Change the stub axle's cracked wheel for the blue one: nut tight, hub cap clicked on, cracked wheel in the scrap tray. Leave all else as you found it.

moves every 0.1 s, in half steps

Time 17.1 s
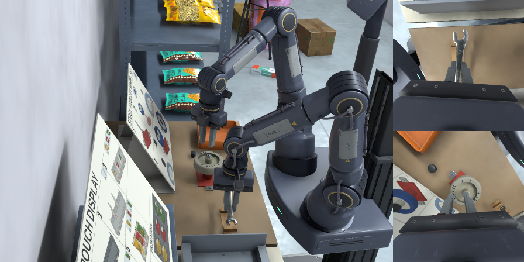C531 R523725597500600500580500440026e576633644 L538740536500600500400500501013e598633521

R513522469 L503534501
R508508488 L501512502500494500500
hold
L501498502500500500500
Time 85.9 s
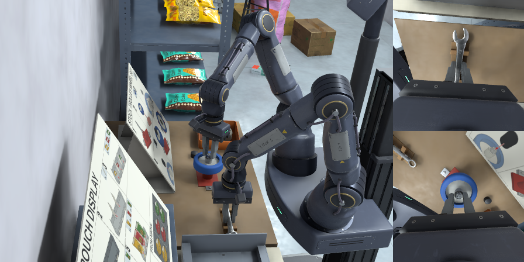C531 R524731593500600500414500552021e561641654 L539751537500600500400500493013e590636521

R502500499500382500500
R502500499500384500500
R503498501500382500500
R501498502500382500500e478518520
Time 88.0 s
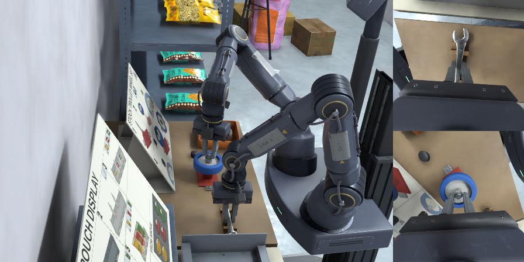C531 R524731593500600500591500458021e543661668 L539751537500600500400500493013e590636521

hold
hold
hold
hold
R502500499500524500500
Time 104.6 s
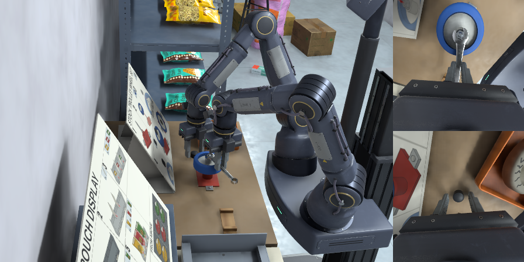C531 R514752624501600500586500551047e562640653 L533733578500600500588500547013e580639526

R502506499501500502460 L485498495501532502500
R502500499500500500460 L483498494501534502500
L481498495503536501500
L480498497503536501500
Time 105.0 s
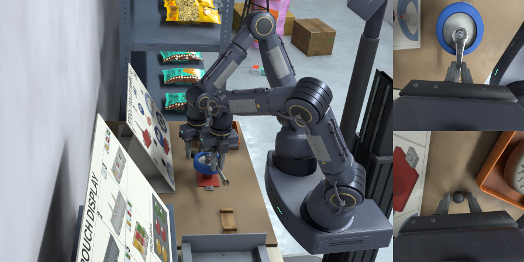C531 R514753624500600500586500551041e562640653 L530733576500600500596500528013e577641525

R501498502500500500466 L482498499501532502500
L485498500501526502500
L487500501501522502500
R502500499 L490500502501518502500
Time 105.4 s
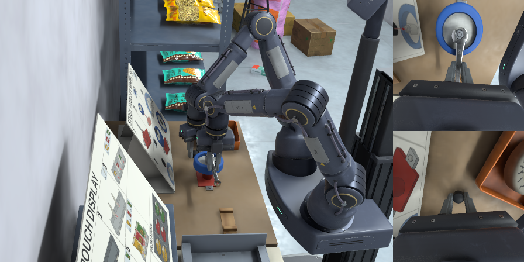C531 R514753624500600500586500551026e562640653 L527732576501600499600499509013e575642524

L490500502501516504500
hold
hold
L501502502503494503500e501502493
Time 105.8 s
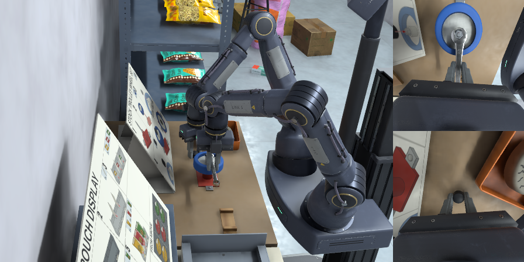C531 R514753624500600500586500551026e562640653 L527732576501600499600499506013e575643524

L511502500503482503500
L516500485501486504500
L520498468500490500500
L518488469499482498500
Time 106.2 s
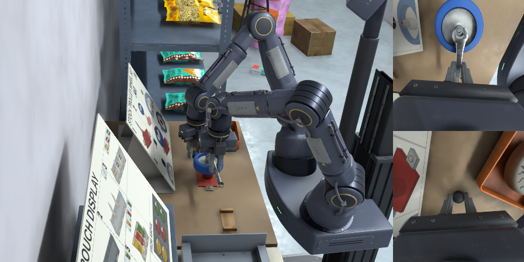C531 R514753624500600500586500551026e562640653 L529733573500600500599500516013e578641521

L509476484500470500500
L504472494498462501500
R502492499500498500500 L504474494500460500500
R502460499500488500500 L505478491500460500500
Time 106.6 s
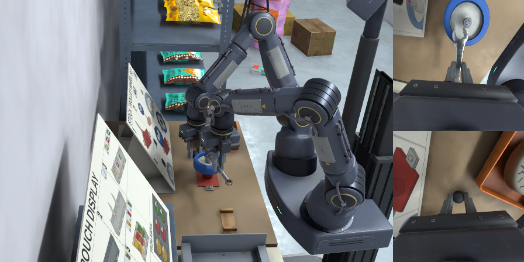C531 R514753624501600500586500551026e562640653 L530728571500600500592500539013e582639521

R502424499501476502500 L504480490500462500500
R502404499500468500500 L506482487500462500500
R503406497500464500500 L505484485500462500500
R504416490500462500500 L506488483500460500500
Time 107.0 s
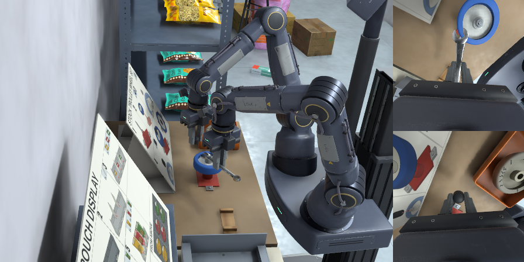C531 R514736624500600500574500568026e572637657 L531725568500600500578500563013e586637521

R510430477500462500500 L507490480500460500500
R518448458500462500500 L508492477500460500500
R523466444500464500500 L508492477500462500500
R527482429500462500500 L509494475500462500500
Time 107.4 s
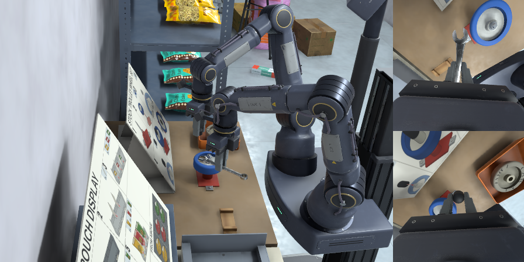C531 R516726618500600500556500583026e576635658 L532723565500600500560500580013e590636520

R531492416500462500500 L509496473500462500500
R534500413500464500500 L508498471498462501500
R533504416500464500500e468506474 L509498473498460501500
R527516433499468498500 L510500472500460500500
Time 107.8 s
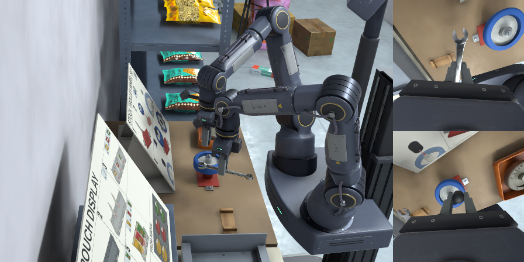C531 R522724599500600500529500596026e571636653 L533723558500600500533500595013e594635518

R520526453499474498500 L510498472500460500500
R512520476 L510498470500462500500
R505508491 L510498472500462500500
R502500499498500501500 L510498472500462500500
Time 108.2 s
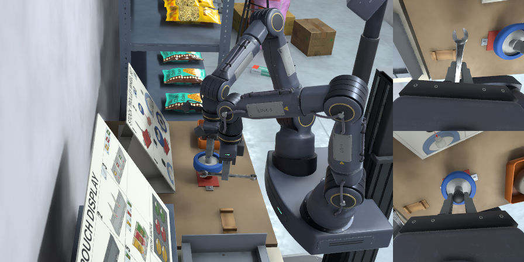C531 R525728593500600500518500598026e567637650 L534723553500600500509500600013e598634517

L509498473500460500500
R501498502 L508498471500460500500
L509500473500462500500
L509502475498462501500
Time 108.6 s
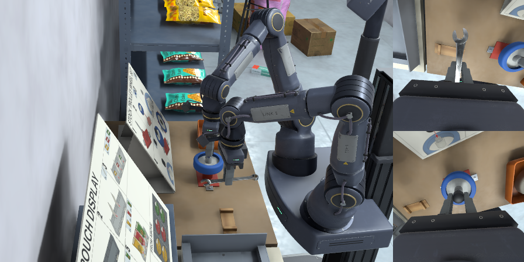C531 R525728593500600500517500598026e568637650 L536723547500600500480500598013e601634516

L509502475498462501500
L508504477500462500500
L508506477500460500500
L508508482500460500500
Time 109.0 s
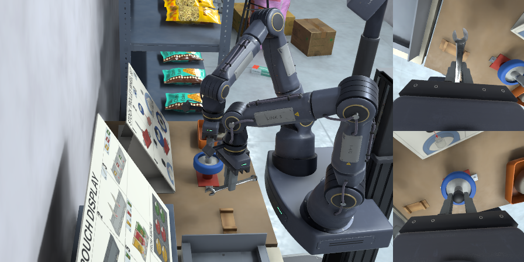C531 R525728593500600500518500598026e568637650 L537724542500600500451500587013e603633515

L506508483501462502500
L505510485501462502500
L506514487500460500500
L504516490500460500500
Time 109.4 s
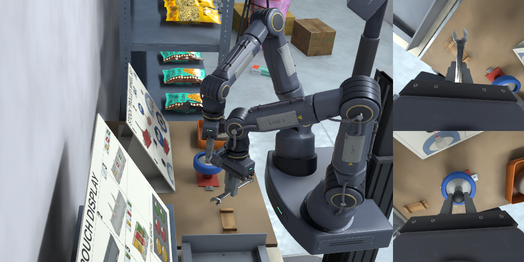C531 R525728593500600500518500598026e568637650 L538726538500600500429500570013e604633515

L503518492500462500500
L504520494500462500500
L505522496498462501500
L503524497498462501500
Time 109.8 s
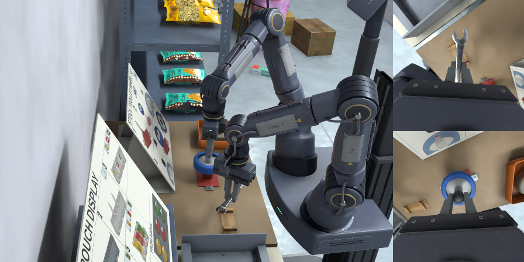C531 R525728593500600500518500598026e568637650 L539731537500600500412500548013e603633515

L502526499500462500500
L502528499500460500500
L503528501501460502500
L503526501501462502500
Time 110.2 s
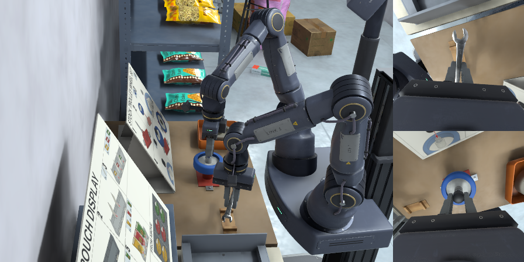C531 R525728593500600500518500598026e568637650 L538737537500600500402500522013e600634517

L503528501500462500500
L501532502500464500500
L500534500500470500500
L502524499500482500500
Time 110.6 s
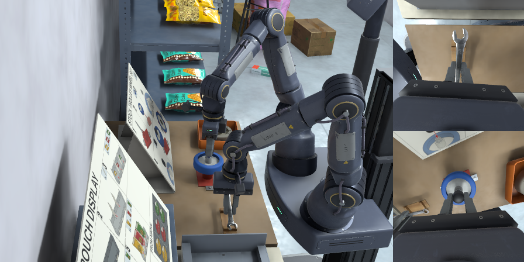C531 R525728593500600500518500598026e568637650 L538743537500600500400500497013e595634519

hold
hold
hold
R502508499 L501512502
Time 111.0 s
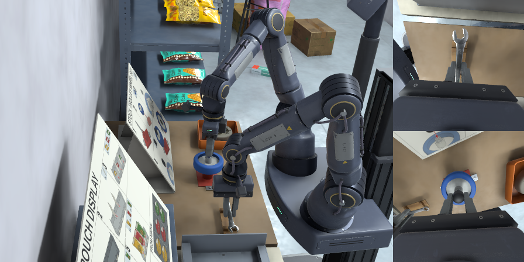C531 R525728593500600500518500598026e568637650 L538745537500600500400500494013e595635519

R502518499 L501526504
R503522501 L503530501
R503518501 L503522501501500502521
R503516501
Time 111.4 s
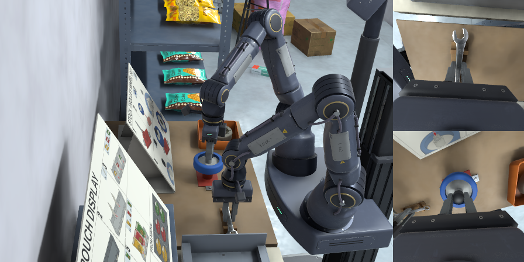C531 R525732593500600500518500598026e566637649 L538750537500600500400500494013e591636520

R501516502
R502516499
L500500500
hold
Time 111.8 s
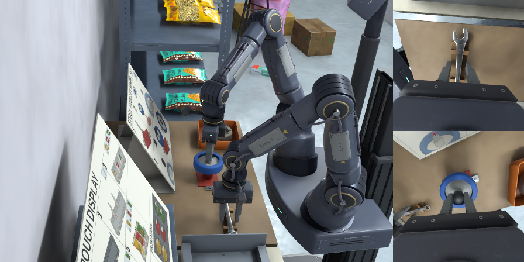C531 R525732593500600500518500598026e566637649 L539751537500600500400500494034e590636520

hold
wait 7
R502506499 L499498498
R502498499
R502496499 L500498500
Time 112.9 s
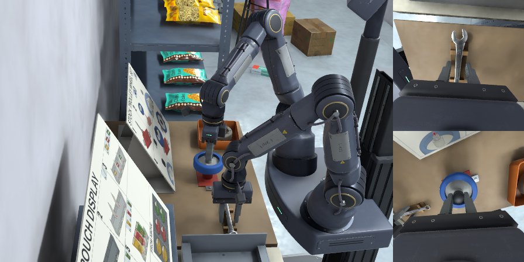C531 R525732593500600500518500598026e566637649 L538751537500600500400500494034e590636520

hold
hold
hold
R502496499500500500524 L502458499
L502418499500500500514
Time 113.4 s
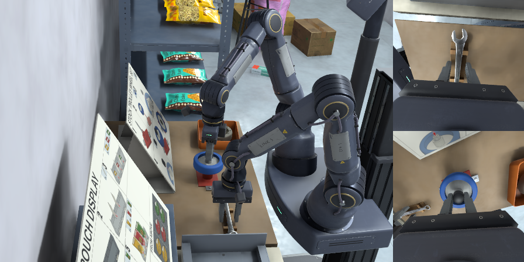C531 R525732593500600500518500598026e566637649 L538750537500600500400500494034e592635520

L503394501
L503394501499500498526
L502396499
L502404499
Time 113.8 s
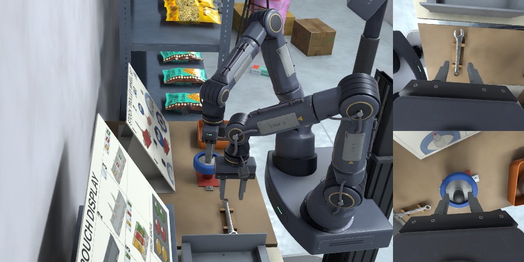C531 R525732593500600500518500598050e566637649 L538726537500600500400500494051e605633516

L503438501
R503494501
R503464503
R506432504500500500510
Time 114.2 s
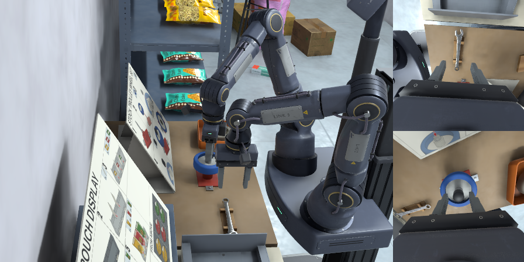C531 R525731593500600500518500598050e567637649 L538719537500600500400500494060e608632515

R520420513
R536424520500500500520
R545428525
R545434527
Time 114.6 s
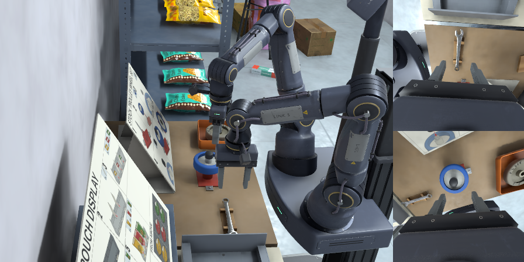C531 R531713596500600500518500598070e578634655 L538719537500600500400500494060e608632515

R531458518
R514484507
L500498500
hold
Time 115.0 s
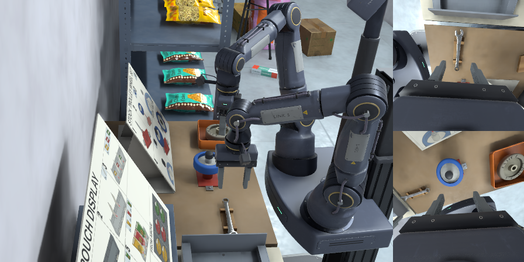C531 R534708598500600500518500598070e583633658 L538719537500600500400500494060e608632516

hold
hold
hold
hold
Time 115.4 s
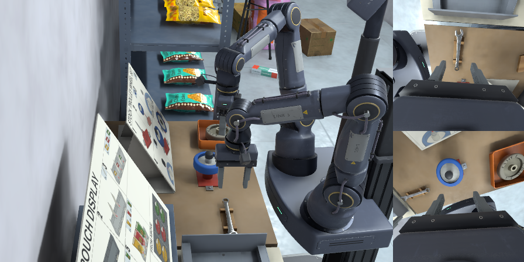C531 R534708598500600500518500598070e582633658 L538718537500600500400500494060e608632516

L503500501
hold
hold
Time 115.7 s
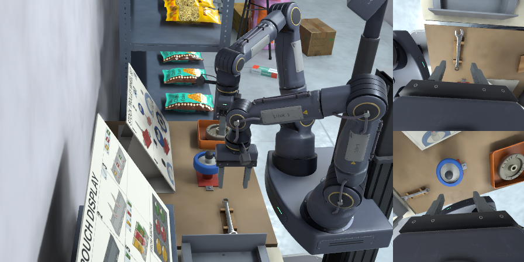C531 R534708598500600500518500598070e582633658 L538719537500600500400500494060e608632516

hold
hold
hold
hold
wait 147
done
